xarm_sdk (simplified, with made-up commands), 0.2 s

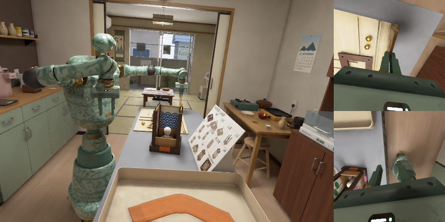R 420 -418 1120, 0 0 -100, -86 -51 0, 40. L 526 572 1022, 3 1 -100, 95 32 3, 5. Base. Camera 918 -1118 1405, -28 91 -30, 95 31 7
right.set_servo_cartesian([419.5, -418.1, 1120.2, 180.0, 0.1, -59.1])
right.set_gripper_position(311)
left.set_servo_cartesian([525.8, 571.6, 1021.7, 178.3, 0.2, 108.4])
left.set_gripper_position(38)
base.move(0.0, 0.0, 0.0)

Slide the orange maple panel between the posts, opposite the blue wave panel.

right.set_servo_cartesian([419.3, -418.0, 1120.3, 180.0, 0.1, -59.1])
left.set_servo_cartesian([523.3, 536.5, 1047.4, 178.6, 0.0, 100.9])
left.set_gripper_position(0)
base.move(0.0, 0.1, 0.0)
